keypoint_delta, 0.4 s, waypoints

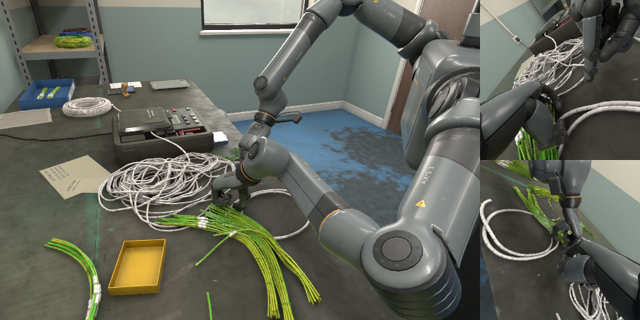R 54 459 763, -3 100 -4, -60 -5 -80, 0, tips 35 77 94, 29 107 123, 6 41 65, -13 37 59. L -14 500 630, 0 100 0, 86 0 -51, 7, tips 17 -30 108, 25 -62 109, 6 -44 75, -13 -41 67. Camera 501, 1 49 87, 100 -2 0

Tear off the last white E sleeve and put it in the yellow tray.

R500500500t500500500i501504497m500500500r500500501 L499501501495500503505500497t500498500i499506500m500500499r500501500
